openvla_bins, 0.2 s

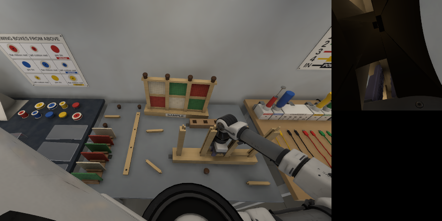R 249 219 704, -1 74 67, -3 67 -74, 13. Base. Head 26 48. Camera 1454, 0 -67 -74

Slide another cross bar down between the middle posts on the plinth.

128 128 128 128 128 127 62 128 128 128 128 128
